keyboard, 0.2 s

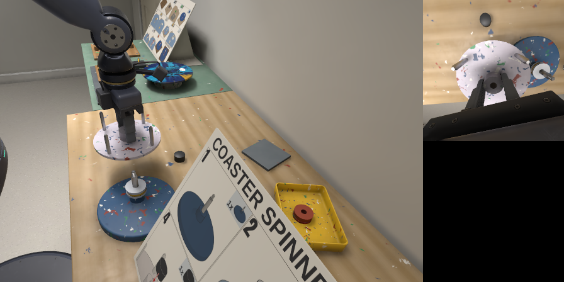R -171 371 517, 0 100 0, 57 0 -82, 35. Base. Camera 496, 4 60 80, 100 -6 0

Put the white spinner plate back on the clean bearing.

> d13 r21 s35 x11
